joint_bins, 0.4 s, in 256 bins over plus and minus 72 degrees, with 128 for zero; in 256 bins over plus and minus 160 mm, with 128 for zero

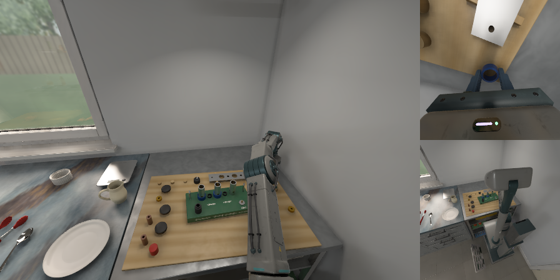R joints 11 65 -41 45 35 75 28, 700 -314 928, 4 -8 -100, 92 40 0, 38. Torso joints 500. Base. Camera 14 137 1539, 87 -13 -48, -14 -99 0

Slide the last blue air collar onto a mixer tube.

120 115 125 141 125 128 127 65 128 128 128 128
